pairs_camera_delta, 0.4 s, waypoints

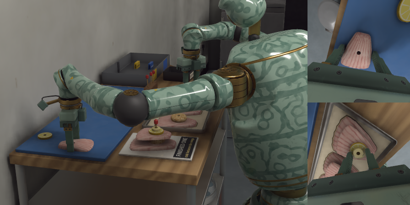R 151 -67 1839, 1 95 32, 87 -17 46, 35. L -253 127 1429, 2 95 32, 5 -32 95, 74. Base. Camera 601, -1 -95 -32

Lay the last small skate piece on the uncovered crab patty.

R: position x=-4 y=-19 z=-5 | L: position x=+2 y=-19 z=-5 rotation rx=+0.0 ry=+1.0 rz=+0.3 grip=-2 | base forward=+0 left=+0 turn_left=+0.0
